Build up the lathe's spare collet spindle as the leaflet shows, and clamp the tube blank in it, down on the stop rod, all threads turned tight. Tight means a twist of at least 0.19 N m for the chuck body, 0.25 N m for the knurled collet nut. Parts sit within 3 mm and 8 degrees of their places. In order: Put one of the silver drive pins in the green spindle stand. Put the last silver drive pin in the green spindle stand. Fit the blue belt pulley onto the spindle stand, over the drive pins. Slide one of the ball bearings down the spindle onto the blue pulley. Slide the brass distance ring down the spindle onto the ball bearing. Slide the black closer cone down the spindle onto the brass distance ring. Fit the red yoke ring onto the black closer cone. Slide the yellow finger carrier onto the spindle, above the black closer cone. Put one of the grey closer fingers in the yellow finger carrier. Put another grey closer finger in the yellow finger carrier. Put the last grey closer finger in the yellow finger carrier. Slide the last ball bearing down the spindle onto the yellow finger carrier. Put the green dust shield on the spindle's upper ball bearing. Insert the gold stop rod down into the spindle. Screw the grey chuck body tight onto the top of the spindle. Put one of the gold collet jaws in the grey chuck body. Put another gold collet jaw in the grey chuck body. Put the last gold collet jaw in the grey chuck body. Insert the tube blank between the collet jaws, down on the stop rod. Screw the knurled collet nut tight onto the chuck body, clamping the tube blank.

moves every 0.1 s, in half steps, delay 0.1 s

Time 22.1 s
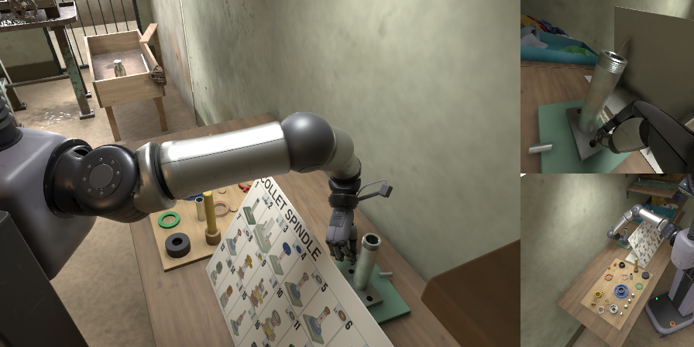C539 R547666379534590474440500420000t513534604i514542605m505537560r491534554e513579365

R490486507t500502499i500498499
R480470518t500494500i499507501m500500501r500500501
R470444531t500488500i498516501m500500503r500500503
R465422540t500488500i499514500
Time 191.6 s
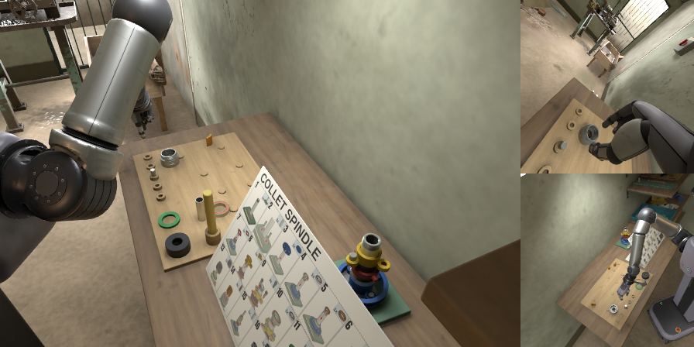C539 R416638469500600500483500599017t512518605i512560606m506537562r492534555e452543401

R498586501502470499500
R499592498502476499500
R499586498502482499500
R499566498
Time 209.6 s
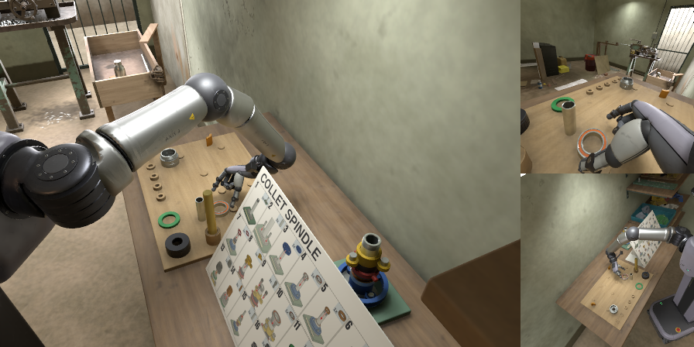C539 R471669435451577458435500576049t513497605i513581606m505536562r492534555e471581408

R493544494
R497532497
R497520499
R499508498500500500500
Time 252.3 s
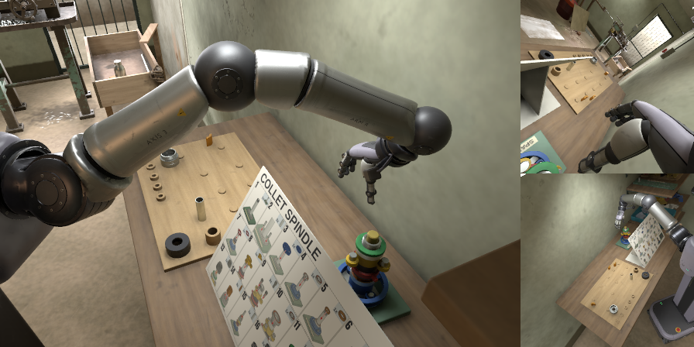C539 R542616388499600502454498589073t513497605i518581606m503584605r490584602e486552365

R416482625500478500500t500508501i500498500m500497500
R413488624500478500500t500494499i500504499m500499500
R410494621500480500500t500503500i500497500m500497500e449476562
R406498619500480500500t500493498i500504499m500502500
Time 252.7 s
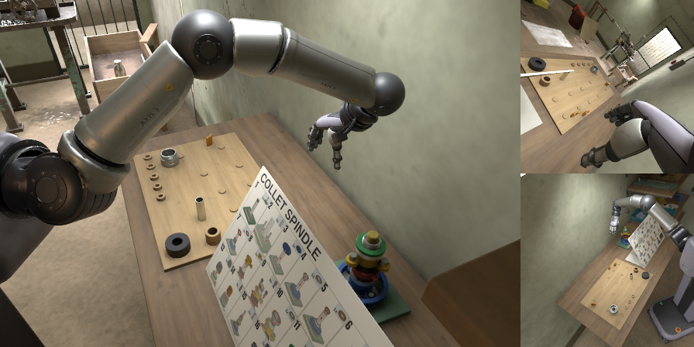C539 R529614408499600501443499582066t513501606i518579606m503581605r490584602e478545375

R403502616500480500500m500502500
R399506613500480500500
R398510609500480500500e450494555
R395514608500480500500e448500556
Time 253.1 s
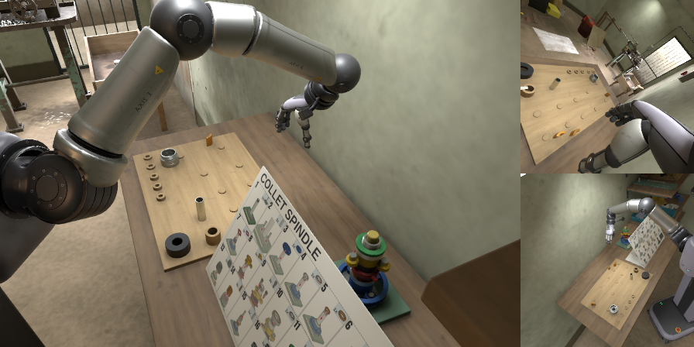C539 R513614427500600501435499576073t513496605i518582605m503583605r490584602e469542385

R393518605500480500500e448504556
R391520604500480500500e451508552
R388524598500480500500e452510550
R387528594500480500500e451514548
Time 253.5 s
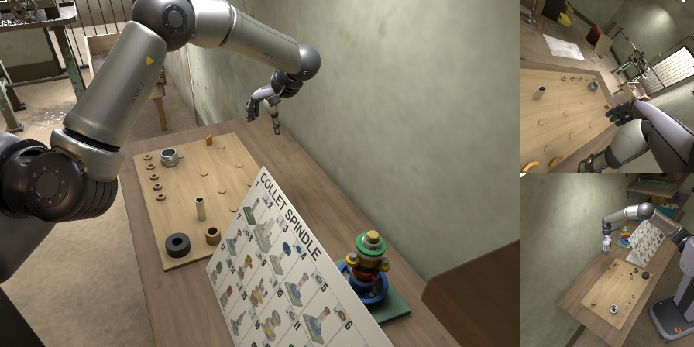C539 R497617444500600500426499568074t513496604i518582605m503583605r490584602e461542394

R385532591500480500500e451518548
R384534589502482499500e451522548
R383538585500482500500e451526548
R381542582500482500500e451532548
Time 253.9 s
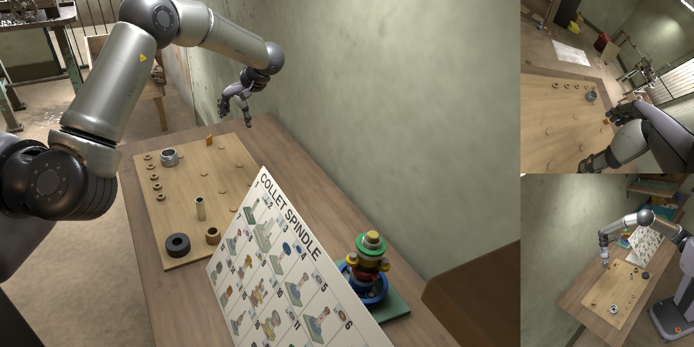C539 R478623460500600500419500559074t513496604i518582605m503583605r490584602e453545402

R378548576500482500500e453538547
R378552574503482501500e452542545
R378556570503482501500
R378560565502482499500
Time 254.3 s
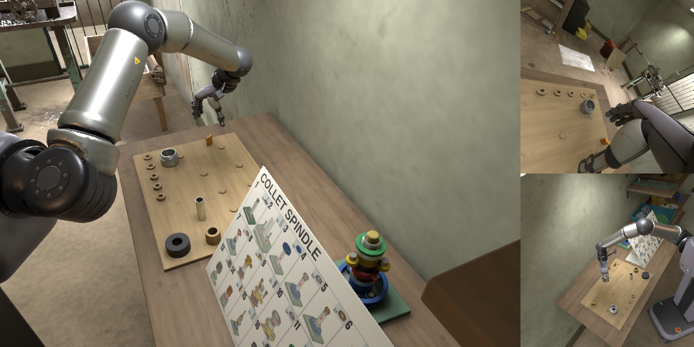C539 R459631472500600500414500551074t513496604i518582605m503583605r490584602e445550410

R380566560500482500500
R380570556500482500500
R384580550500482500500
R389586545502482499500e459584536
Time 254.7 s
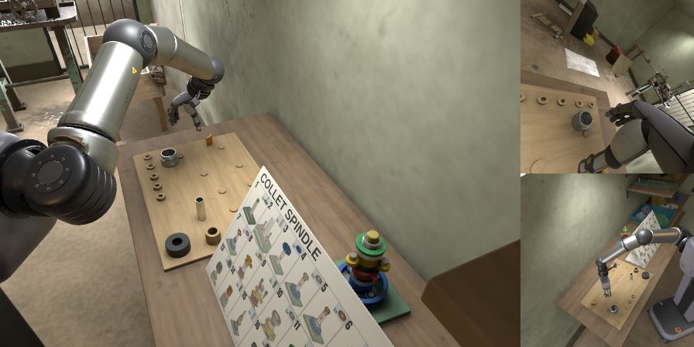C539 R440642483500600499409500541074t513496604i518582605m503583605r490584602e438560416

R406590535502486499500e465586529
R426586524e472582526
R451572513501496502500
R472556506
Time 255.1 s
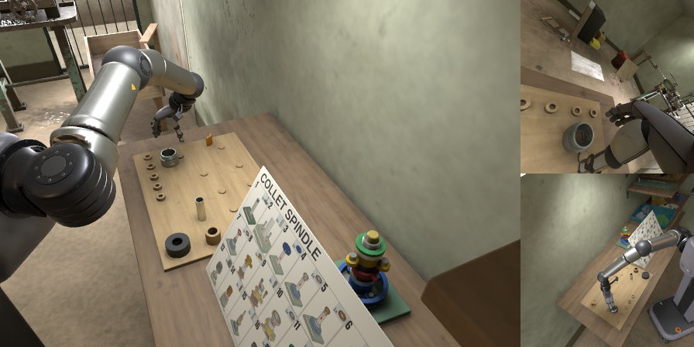C539 R426656488500600499406501535074t513496604i518582605m503583605r490584602e432573422

R487534501
hold
R497504499502500499500
hold
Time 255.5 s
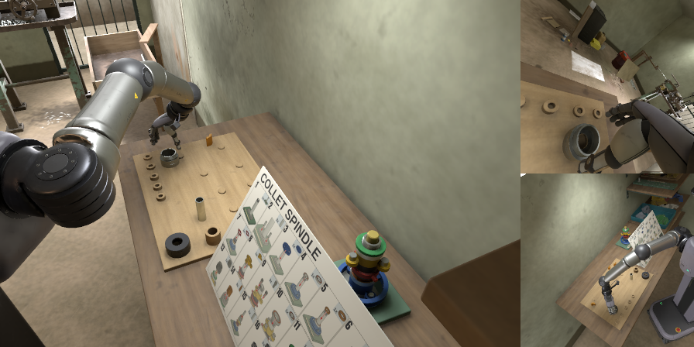C539 R423662489500600500406500534074t513496604i518582605m503583605r490584602e431580423

hold
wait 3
R498496496
hold
hold
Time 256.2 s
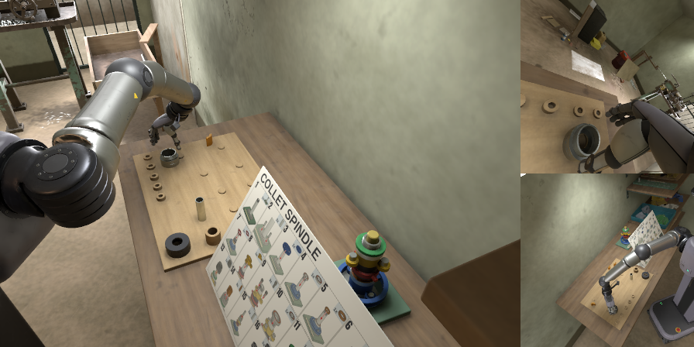C539 R423662489500600500406500534074t513496604i518582605m503583605r490584602e431580423

R499498498
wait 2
R501522497
R503544497500498500500
R503560497
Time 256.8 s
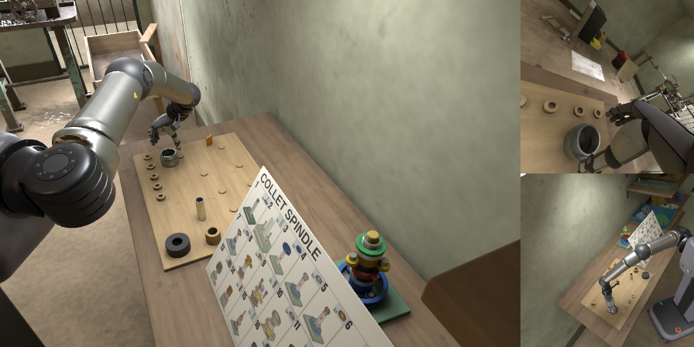C539 R423663489500600500406500534074t513496604i518582605m503583605r490584602e432580423

R504558498
R499548498
R499534498
hold
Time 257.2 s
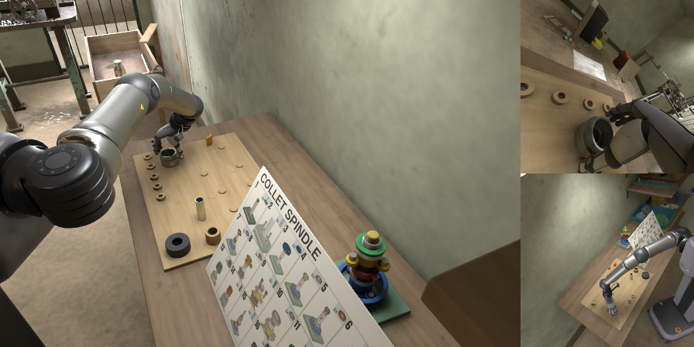C539 R424672489500600500406500533074t513496604i518582605m503583605r490584602e433588423

R499508498
hold
hold
hold
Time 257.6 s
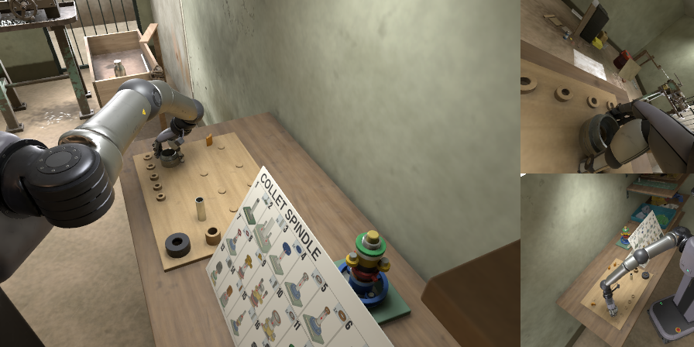C539 R424675489500600500406500533074t513496604i518582605m503583605r490584602e434591423

Rt500505500i500496500m500496500r500497500
Rt500506500i500495500m500495500r500496500
Ri500495500
Rt500505500i500495500m500495500r500496500
Rt500505500i500495500m500495500r500496500
Rt500505500i500495500m500495500r500496500
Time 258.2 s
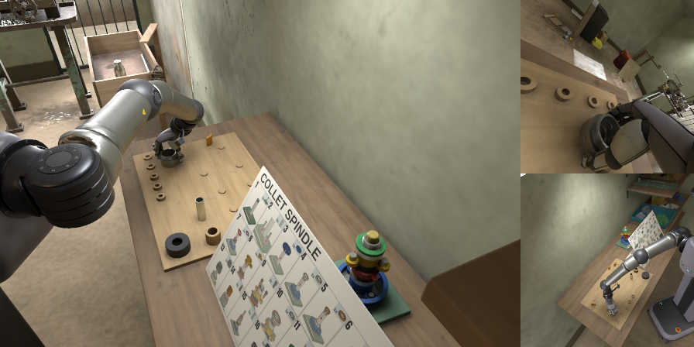C539 R424675489500600500406500533061t513502604i517576605m503577605r490579602e434591423

Rt500505500i500495500m500495500r500496500
Rt500505500i501500500m500495500r500496500
Rt499500500m500495500r500496500
Rt500501500i500499500m500500499r500493500
Rt500508500i499495500m500498500r500494500
Rt501515499i499491500m500497499
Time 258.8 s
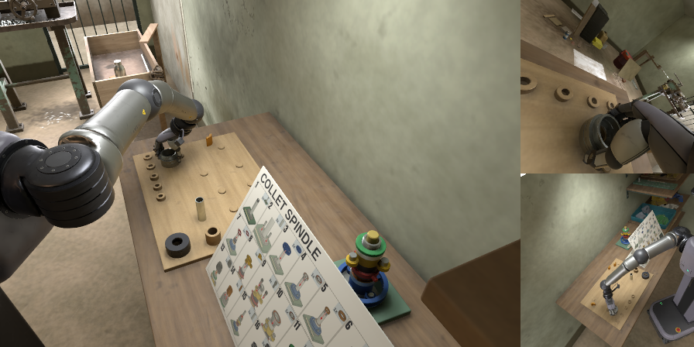C539 R424675489500600500406500533054t513506604i518574605m503571605r490572602e434591423

Rt501519498i499490499m500495499
R497494499t500517498m500495499
R497490499t500518498i500489499m500493499r500498500
R497480499
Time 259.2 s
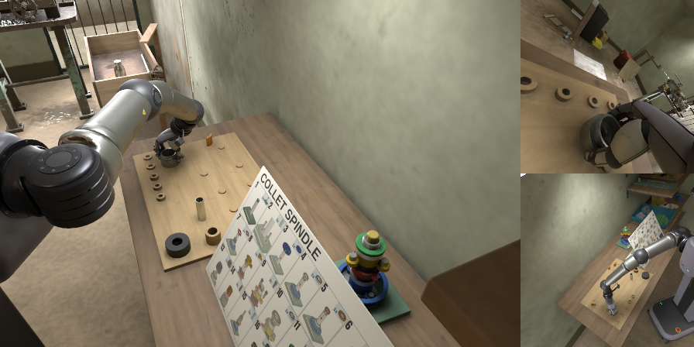C539 R424675489500600500406500533050t513509604i518572605m503571605r490568602e434591423

R497468499
R499444498i499489500
R500422496500502500500
R511394491500510500500e486400489
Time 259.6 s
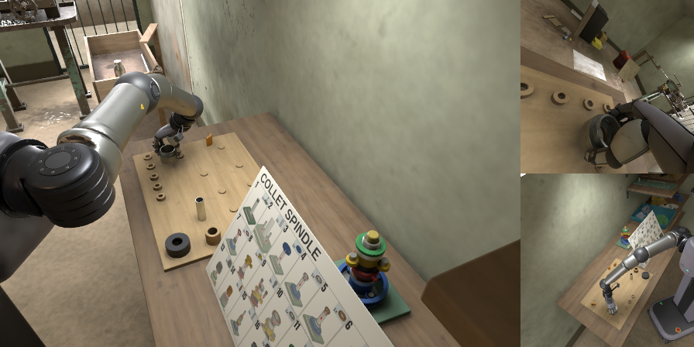C539 R424670489500600500406500533050t513509605i518572605m503571605r490566602e433587423

R524378480500522500500e487378480
R543372468500532500500e490366467
R557376455500540500500
R570388445500544500500
